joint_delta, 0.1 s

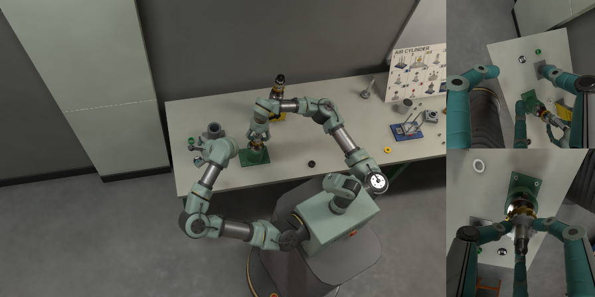R joints 98 5 -79 77 -132 129 60, 517 32 1037, 1 0 -100, -83 56 0, 34, tips 0 -23 145, 25 14 146, -22 12 146. L joints 135 57 -96 111 -126 123 8, 472 331 1210, 48 12 -87, 88 -6 47, 69, tips 0 42 146, 37 -21 146, -37 -21 146. Torso joints 331. Base. Camera -209 660 2692, 40 -24 -88, -49 -87 2

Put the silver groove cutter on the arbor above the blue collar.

R517496499488509510489511t500489501i505503500m493504500 L500500500500500500500501t500500500i500500500m500501500 B500500500
